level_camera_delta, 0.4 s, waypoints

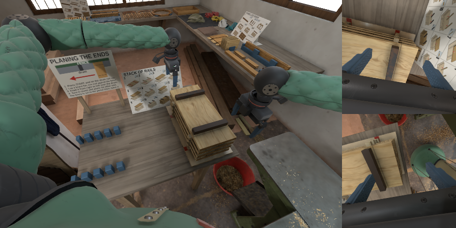R 295 464 349, -1 100 1, 32 1 -95, 110. L 1 464 664, 0 100 1, -32 -1 95, 110. Base. Head 16 49. Camera 1581, 0 76 65, 100 0 0

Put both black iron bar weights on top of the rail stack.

R504498500500501499500 L496498502499500501500 B500500500 E499500
